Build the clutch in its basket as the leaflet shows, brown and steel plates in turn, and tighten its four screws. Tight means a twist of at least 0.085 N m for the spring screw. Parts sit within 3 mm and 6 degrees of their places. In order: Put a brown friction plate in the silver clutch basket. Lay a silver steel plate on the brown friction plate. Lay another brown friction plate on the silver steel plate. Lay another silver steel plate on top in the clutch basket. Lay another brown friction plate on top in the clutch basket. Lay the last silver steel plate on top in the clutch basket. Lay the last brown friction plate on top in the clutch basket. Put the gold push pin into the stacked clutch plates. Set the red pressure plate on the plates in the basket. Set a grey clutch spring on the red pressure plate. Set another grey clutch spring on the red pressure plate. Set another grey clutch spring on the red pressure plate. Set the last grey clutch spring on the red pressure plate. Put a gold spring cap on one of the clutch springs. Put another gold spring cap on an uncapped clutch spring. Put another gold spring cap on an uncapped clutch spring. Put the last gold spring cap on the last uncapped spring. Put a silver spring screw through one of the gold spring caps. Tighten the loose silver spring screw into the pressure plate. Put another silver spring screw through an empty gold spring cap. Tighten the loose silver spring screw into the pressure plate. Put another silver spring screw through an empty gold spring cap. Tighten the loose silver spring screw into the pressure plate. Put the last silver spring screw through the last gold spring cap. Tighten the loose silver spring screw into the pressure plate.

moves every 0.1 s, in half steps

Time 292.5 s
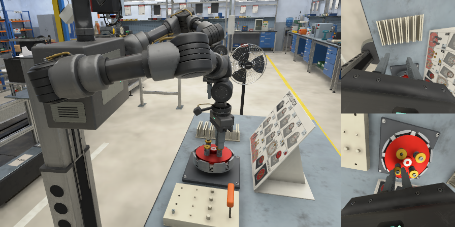C521 R544616457500600500482501598017e513526409 L552594532500600500583500444045e520505581

hold
R500500500500452500500
R500498500500402500500
R500498500500368500500
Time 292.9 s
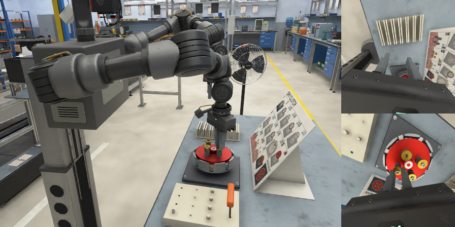C521 R544616457500600500446501584017e513524409 L552594532500600500583500444045e520505581

R498498500500362502500e495468514
R498500500500362502500
R500500500500360500500e491460519
R500500498500362500500
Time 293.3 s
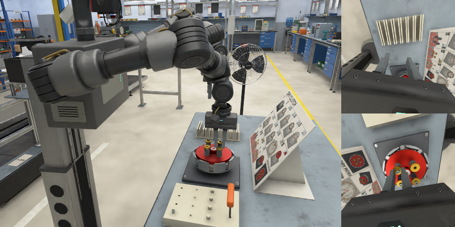C521 R544616457500600500400500510017e512518412 L552594532500600500583500444045e520505581

R500498498500362500500
R500498500500362500500
R500500500500362500500e495482510
R500500500500362500500e498494502
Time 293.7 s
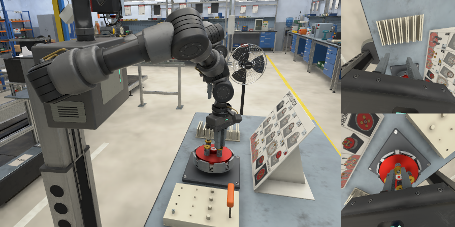C521 R544616457500600500430500429017e511513415 L552594532500600500583500444045e520505581

R498500500500362500500
R500500500500362500500e500498500
R500500500500362500500e500500498
R500500500500362500500e502506494
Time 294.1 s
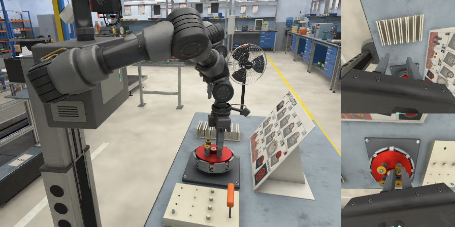C521 R544616457500600500512500401017e511513416 L552594532500600500583500444045e520505581

R500500498500362500500e500500498
R500500500500362500500e500500498
R500498500500364500500e500500498
R500500500500362500500e500500500
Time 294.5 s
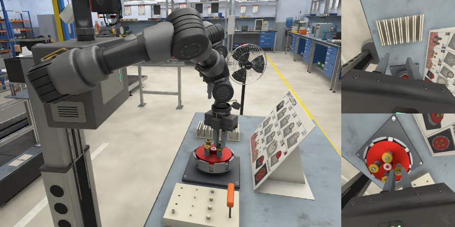C521 R544616457500600500585500447017e511513415 L552594532500600500583500444045e520505581

R500500500500362500500e500500500
R500500500500362500500e502504500
R498500500500360500500e500500500
R500500498500362500500e500498500
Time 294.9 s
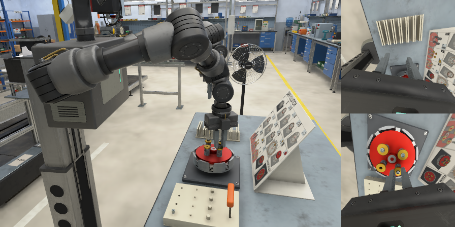C521 R544616457500600500594500533017e511513415 L552594532500600500583500444045e520505581

R498500500500370500483
R500498500500414500500
hold
R500500500500492500500
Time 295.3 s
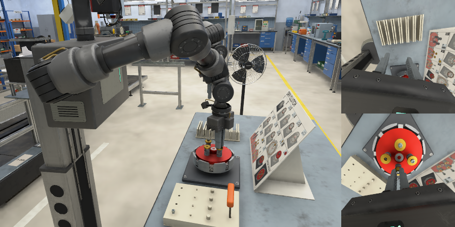C521 R544616457500600500567500574009e510511416 L551594532500600500583500444045e520505581

hold
hold
hold
hold
R500500500500546500500
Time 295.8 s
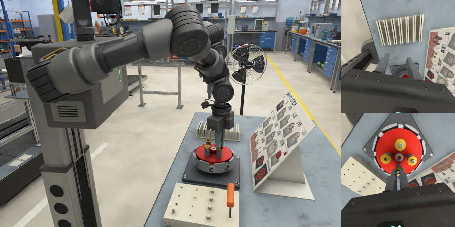C521 R544616457500600500568500573009e510511416 L552594532500600500583500444045e520505581

R500500500500592500500
R500500500500622500500
R500500500500624500500
R500500500500624500500
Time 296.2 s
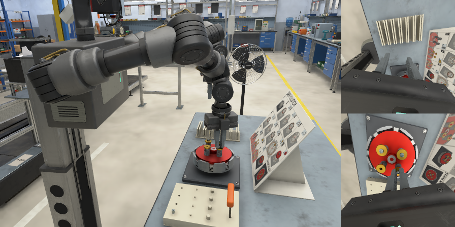C521 R544616457500600500600500507009e512516413 L552594532500600500583500444045e520505581

R500500500500624500500
R500500500500624500500
R498500500500626500500
R498500500502626500500
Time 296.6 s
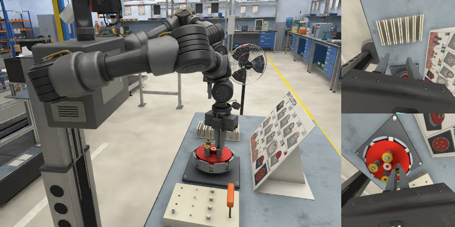C521 R545616457500600499574500432009e513522410 L552594532500600500583500444045e520505581

R498500500500626500500
R498500500500626500500e502512496
R498500500500626500500
R498500500500626500500e500498502
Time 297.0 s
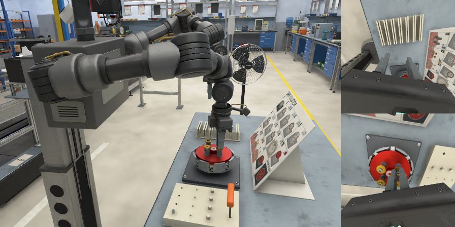C521 R545616456500600500500500400009e513525409 L552594532500600500583500444045e520505581

R498500502500624500500e500502500
R498500502500624500500e498492500
R498500502500616500500
R498500502500580500500
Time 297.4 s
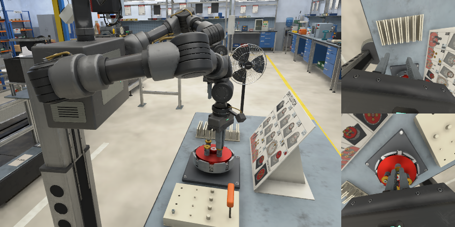C521 R545616456500600500430500428009e513525409 L552594532500600500583500444045e520505581

hold
R498500502500508500500
hold
hold
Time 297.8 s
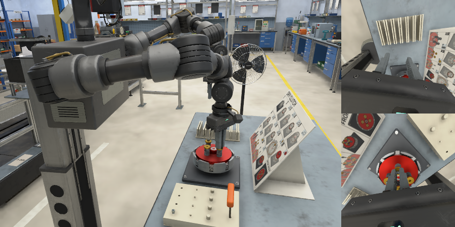C521 R545616456500600499424500435009e514526408 L552594532500600500583500444045e520505581

R498500502500520500500e498486504
R498500502502540500500
R498500504502552500500e500496504
R498500504500554500500
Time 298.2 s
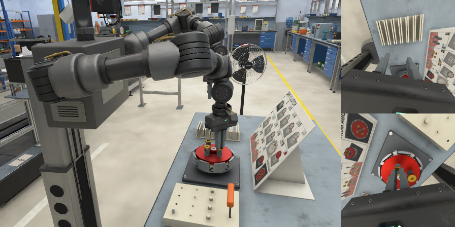C521 R544616456500600500411500455009e513525409 L552594532500600500583500444045e520505581

R498500504500554500500e500502502
R498500504502556500500e498492500
R498500504502554500500
R498500504502554500500
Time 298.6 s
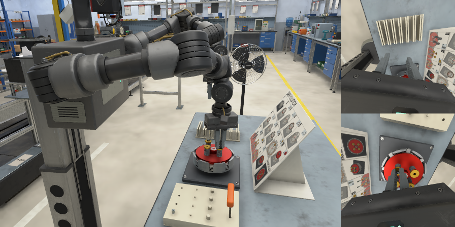C521 R544616456500600500401500490009e513524409 L552594532500600500583500444045e520505581

R498500504500554500500e502508502
R498500504500556500500e500498504
R500500504500556500500
R500500504502556500500
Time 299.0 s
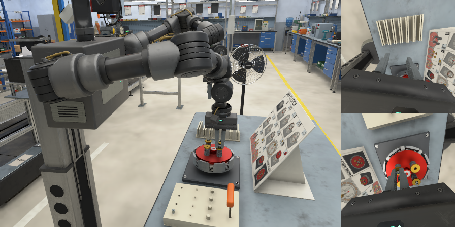C521 R544616456500600499403500526009e513525409 L551594532500600500583500444045e520505581

R500500504502554500500e502510498
R500500504502554500500e500500498
R500500504502542500500e498490502
R500500502500530500500
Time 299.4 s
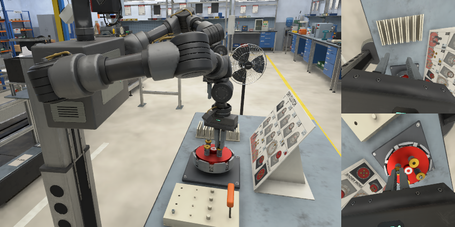C521 R544616456500600500416500554009e513525409 L551594532500600500583500444045e520505581

R500500502500520500500
R500500502500518500500
R500500502502518500500
R500500502502522500500
